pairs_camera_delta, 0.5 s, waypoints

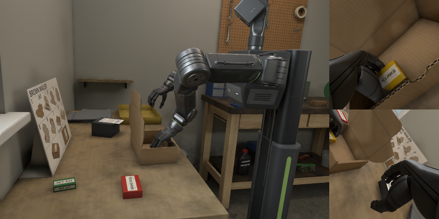R -42 -20 1279, -32 94 12, -68 -14 -72, 49, tips 12 9 104, 18 70 106, 3 70 105, -11 70 102, -23 72 92. L -14 181 1020, -5 98 21, 95 -1 30, 46, tips 12 -9 105, 17 -68 105, 3 -68 106, -11 -67 102, -23 -66 92. Base. Camera 1221, 5 -98 -21

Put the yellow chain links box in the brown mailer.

R: position x=+0 y=+0 z=+0 rotation rx=+0.0 ry=+0.0 rz=+0.1 grip=+1 thumb thumb_x=+0 thumb_y=+0 thumb_z=+0 index index_x=+0 index_y=+1 index_z=-1 middle middle_x=+0 middle_y=+0 middle_z=+0 ring ring_x=+0 ring_y=-1 ring_z=+1 little little_x=+0 little_y=-1 little_z=+0 | L: position x=+0 y=+8 z=+1 rotation rx=+0.2 ry=+0.1 rz=+0.1 grip=+8 thumb thumb_x=+0 thumb_y=+5 thumb_z=+0 index index_x=+1 index_y=-4 index_z=+0 middle middle_x=+0 middle_y=-4 middle_z=+0 ring ring_x=+0 ring_y=-5 ring_z=+0 little little_x=+0 little_y=-4 little_z=+0 | base forward=+0 left=+0 turn_left=+0.0
